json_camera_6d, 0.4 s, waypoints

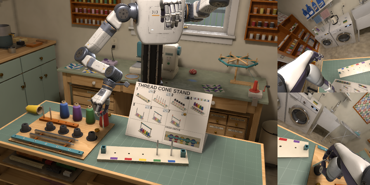R -187 119 1422, -5 93 36, -57 26 -78, 0, tips 17 37 106, 19 55 108, 7 44 64, -10 43 57, -22 41 52. L 116 -301 1201, -2 92 40, -17 -40 90, 96, tips 15 12 123, 21 -106 124, 4 -106 125, -13 -107 122, -28 -104 102. Base. Camera 840, 2 -92 -40
{"right": {"position": [-0.187, 0.119, 1.422], "rotation": [0.819, 0.246, -0.519, -0.572, 0.263, -0.777], "gripper": 0.000, "thumb": [0.017, 0.037, 0.106], "index": [0.019, 0.055, 0.108], "middle": [0.007, 0.044, 0.064], "ring": [-0.010, 0.043, 0.057], "little": [-0.022, 0.041, 0.052]}, "left": {"position": [0.116, -0.301, 1.201], "rotation": [-0.985, 0.051, -0.165, -0.172, -0.400, 0.900], "gripper": 0.096, "thumb": [0.015, 0.012, 0.123], "index": [0.021, -0.106, 0.124], "middle": [0.004, -0.106, 0.125], "ring": [-0.013, -0.107, 0.122], "little": [-0.028, -0.104, 0.102]}, "base": [0.000, 0.000, 0.000]}

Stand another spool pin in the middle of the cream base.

{"right": {"position": [-0.057, 0.164, 1.354], "rotation": [0.962, 0.127, -0.240, -0.269, 0.322, -0.908], "gripper": 0.000, "thumb": [0.018, 0.040, 0.105], "index": [0.020, 0.053, 0.106], "middle": [0.007, 0.044, 0.064], "ring": [-0.010, 0.043, 0.057], "little": [-0.021, 0.041, 0.052]}, "left": {"position": [0.116, -0.300, 1.201], "rotation": [-0.985, 0.050, -0.165, -0.171, -0.400, 0.900], "gripper": 0.096, "thumb": [0.015, 0.012, 0.123], "index": [0.021, -0.106, 0.124], "middle": [0.004, -0.106, 0.125], "ring": [-0.013, -0.107, 0.122], "little": [-0.028, -0.104, 0.102]}, "base": [0.000, 0.000, 0.000]}
